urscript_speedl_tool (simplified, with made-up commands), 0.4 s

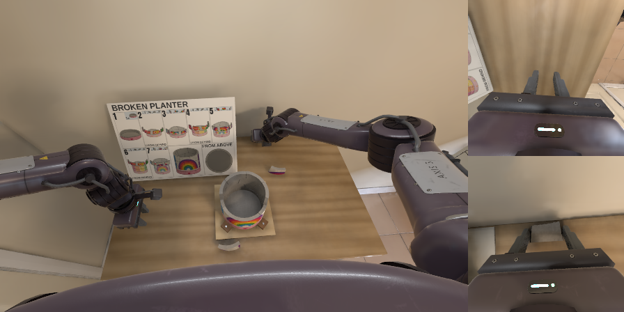R 120 683 567, -8 84 54, 100 4 9, 68. L -283 619 194, 0 100 0, 7 0 -100, 30. Base. Camera 700, 0 82 57, 100 0 0

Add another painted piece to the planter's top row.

right: speedl(in_tool([0.037, 0.003, -0.061, -0.01, -0.02, 0.02]), a=5)
right: rq_move(103)
left: speedl(in_tool([0.000, 0.000, 0.000, 0.00, 0.00, 0.00]), a=5)
left: rq_move(185)
set_base([0.000, 0.000, 0.000])
